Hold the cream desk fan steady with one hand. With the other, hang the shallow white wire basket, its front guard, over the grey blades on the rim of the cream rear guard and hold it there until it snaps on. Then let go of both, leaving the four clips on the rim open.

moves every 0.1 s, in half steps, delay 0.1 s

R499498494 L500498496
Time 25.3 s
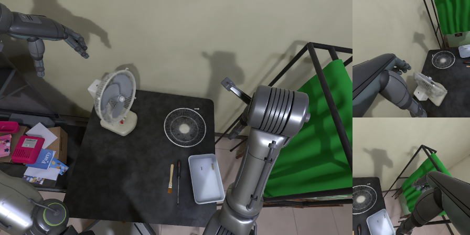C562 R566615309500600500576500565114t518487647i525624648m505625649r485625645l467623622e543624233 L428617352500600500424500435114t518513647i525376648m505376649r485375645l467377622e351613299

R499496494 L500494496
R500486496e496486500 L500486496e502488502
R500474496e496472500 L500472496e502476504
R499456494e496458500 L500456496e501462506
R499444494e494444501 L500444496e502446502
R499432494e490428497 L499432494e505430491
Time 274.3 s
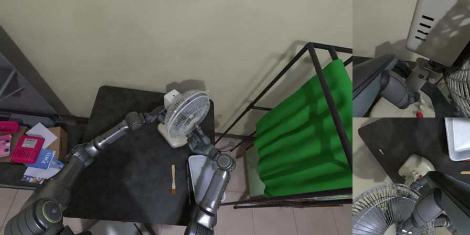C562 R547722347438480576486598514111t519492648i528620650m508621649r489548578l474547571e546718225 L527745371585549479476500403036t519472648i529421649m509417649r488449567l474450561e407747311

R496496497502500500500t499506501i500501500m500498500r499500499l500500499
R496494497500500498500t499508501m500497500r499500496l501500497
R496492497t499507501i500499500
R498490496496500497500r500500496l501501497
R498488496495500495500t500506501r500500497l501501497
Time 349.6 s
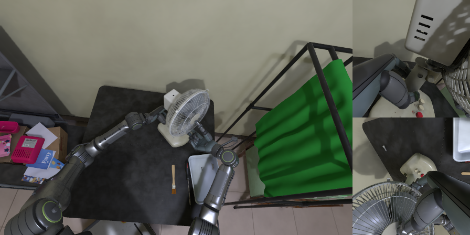C562 R548718349433481572487598514113t518492647i528621649m508623649r488548578l475546571e550710228 L527745371585549479476501403035t519471647i528420649m508416649r488449567l474450561e407747311

Ri500501500
Ri500499500
Rt500504501i500496500m500497500
Ri500497500
hold
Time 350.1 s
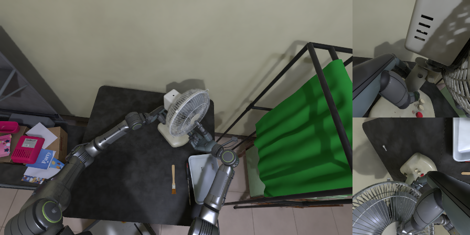C562 R548717349433481572487598514111t518492647i528621649m508622649r488548578l475546571e550710228 L527745371585549479476501403035t519471647i528420649m508416649r488449567l474450561e407747311

hold
Ri501499501
hold
R500498496500500498500i501498501
R502498496t499504501m499498500
R502496496500500496500
R503496496i500498500
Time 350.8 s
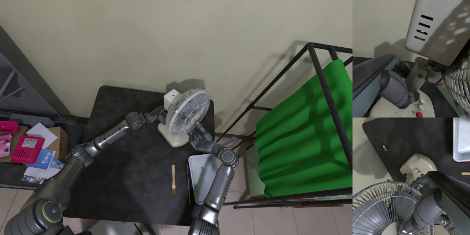C562 R548718349433481571487598514111t518492647i529621649m508621649r488548578l475546571e550710228 L527745371585549479476501403035t519471647i528420649m508416649r488449567l474450561e407748311

R503494496498500496500t500503501m500498501 Lt505457482
R503494496498500496500i499498501m500497501
Ri499498501
R502496496500500496500
R503496496m501497500
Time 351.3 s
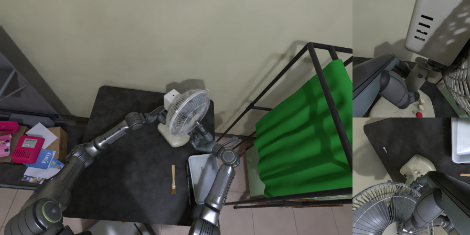C562 R549718349432483572489599513109t517494648i528621649m507621649r488548578l475546571e550709229 L527745371585549479476501403035t518471647i528420649m508416649r488449567l474450561e407748311

R503496496500500496500i500498500
hold
Rt501502501
hold
Rt501501500
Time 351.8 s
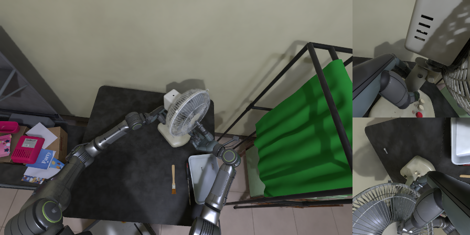C562 R549718349432485572491599513107t518494648i528619649m508620649r488548578l475546571e551709229 L527745371585549479476501403035t518471647i528420649m508416649r488449567l474450561e407748311

hold
Rm500499500
Rt501501500
hold
Ri500499500
Ri501500500
R499496494i501500500
Ri500501500m499499500
R501496494
R501496494
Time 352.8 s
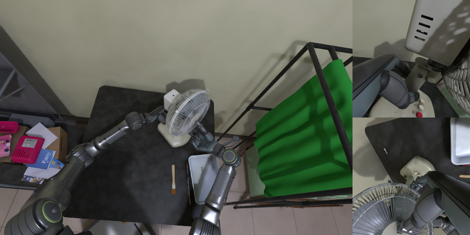C562 R549718349432485572491599513107t519495648i529620649m507620649r488548578l475546571e551709229 L527745371585549479476501403035t518471647i528420649m508416649r488449567l474450561e407748311

R501494494500500498500t499497500m500499500
R501494492t499496500
R501494492498500498500
R503496492
R501494492498500498500t500499500i500499501
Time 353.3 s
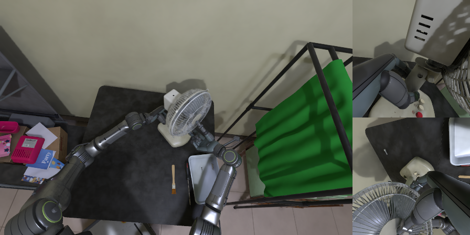C562 R550717348432486572492599512111t518492648i528621649m507620649r488548578l475546571e551709228 L527745371585549479476501403035t518471647i528420649m508416649r488449567l474450561e407748311

R501494492i500499500m500499500
R501494492
R503494492498498498500
Ri500502499
R503494494i500504498
